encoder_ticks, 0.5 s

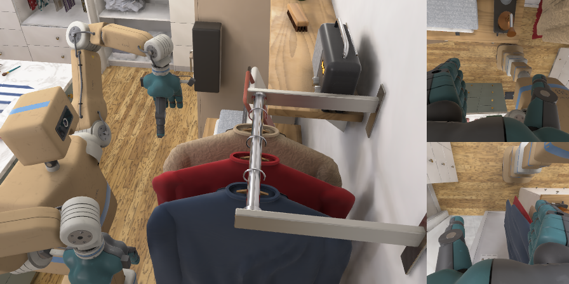R joints 22 146 116 -30 88 111, 289 -339 1436, 0 0 -100, 0 100 0, 156, tips 0 -96 181, 43 93 184, 14 93 184, -14 93 184, -43 93 184. L joints 26 141 117 -30 91 -62, 282 332 1441, 1 -7 -100, 6 -100 7, 156, tips 0 97 180, 43 -93 183, 14 -93 183, -14 -93 183, -43 -93 183. Torso joints 652. Camera 591 -743 2295, -9 74 -66, 99 12 0
2299,3713,3373,1706,3051,3307,156,0,-96,181,43,93,184,14,93,184,-14,93,184,-43,93,184,2344,3650,3376,1703,3079,1338,156,0,97,180,43,-93,183,14,-93,183,-14,-93,183,-43,-93,183,652

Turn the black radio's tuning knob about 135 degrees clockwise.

2299,3713,3373,1706,3051,3307,156,0,-96,181,43,93,184,14,93,184,-14,93,184,-43,93,184,2379,3538,3316,1756,3078,1530,156,0,97,180,43,-93,183,14,-93,183,-14,-93,183,-43,-93,183,652
